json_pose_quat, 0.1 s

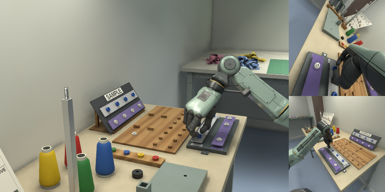R 570 76 837, 17 -9 -98, 43 90 -1, 8, tips 22 35 129, 25 71 131, 8 52 81, -14 50 73. Camera 345 1061 1272, 38 -88 -28, -92 -39 -1
{"arm": {"position": [0.570, 0.076, 0.837], "rotation": [0.095, 0.219, 0.971, -0.024], "gripper": 0.008, "thumb": [0.022, 0.035, 0.129], "index": [0.025, 0.071, 0.131], "middle": [0.008, 0.052, 0.081], "ring": [-0.014, 0.050, 0.073]}}

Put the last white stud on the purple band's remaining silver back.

{"arm": {"position": [0.591, 0.077, 0.846], "rotation": [0.091, 0.219, 0.971, -0.025], "gripper": 0.019, "thumb": [0.022, 0.027, 0.130], "index": [0.023, 0.082, 0.130], "middle": [0.008, 0.052, 0.087], "ring": [-0.014, 0.049, 0.078]}}
